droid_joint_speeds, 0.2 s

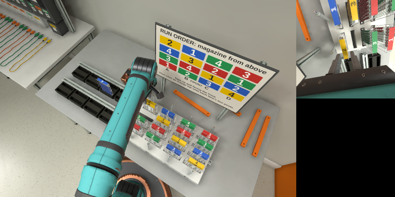R joints -21 -16 113 0 83 -73, 464 150 154, 0 0 -100, -100 -7 0, 29. Base. Camera 154 -116 905, 37 31 -88, 59 -81 -3

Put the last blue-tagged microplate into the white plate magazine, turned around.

[-0.50, 0.11, -0.14, 0.00, 0.02, 0.50, 0.73, 0.000, 0.000, 0.00]
